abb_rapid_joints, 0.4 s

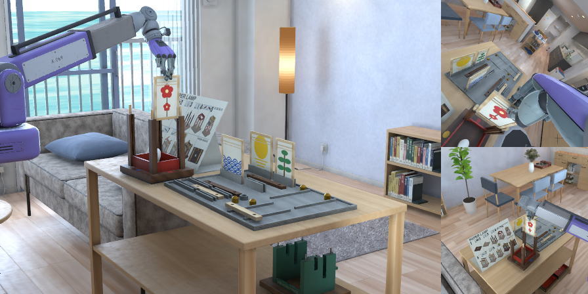R joints -20 105 188 -36 -110 94, 686 119 1161, 1 3 -100, 9 -100 -3, 2, tips 15 38 122, 23 55 121, 6 55 123, -8 29 65, -17 31 58. Torso joints 696. Base. Camera -449 -1935 1399, 54 82 -21, 83 -55 -1
MoveAbsJ [-19.8,104.7,188.2,-36.3,-109.7,93.6], vmax, fine, tool0;
g_MoveTo 2.5;
Set_thumb [14.9,37.8,121.8];
Set_index [23.4,55.4,121.3];
Set_middle [6.0,55.1,123.0];
Set_ring [-8.1,29.1,65.2];
Set_little [-17.4,30.9,57.8];
Set_torso [695.6];
Set_base [0.0,0.0,0.0];

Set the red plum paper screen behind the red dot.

MoveAbsJ [-20.7,102.7,186.3,-37.5,-108.9,95.0], vmax, fine, tool0;
g_MoveTo 0.0;
Set_thumb [15.5,44.7,119.5];
Set_index [22.7,52.8,120.3];
Set_middle [6.1,51.8,121.5];
Set_ring [-7.8,29.5,63.8];
Set_little [-16.7,31.0,58.8];
Set_base [0.0,0.1,0.0];
